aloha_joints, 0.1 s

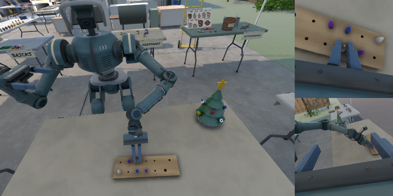R joints 39 29 8 116 -70 88 -25, 400 -155 370, 12 98 -14, 99 -12 3, 110. L joints 62 41 -77 91 -150 57 63, 629 197 35, 72 -2 -70, -1 -100 3, 12. Torso joints 313. Base. Camera 922 237 659, -75 6 -66, 11 99 -4
[1.083, 0.709, -1.348, 1.594, -2.625, 0.989, 1.106, 0.11, 0.689, 0.508, 0.134, 2.025, -1.226, 1.537, -0.433, 1.00, 0.313, 0.000, 0.000, 0.000]

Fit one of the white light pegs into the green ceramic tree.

[1.096, 0.715, -1.342, 1.608, -2.610, 1.006, 1.098, 0.00, 0.688, 0.508, 0.135, 2.026, -1.226, 1.537, -0.433, 1.00, 0.313, 0.000, 0.000, 0.000]
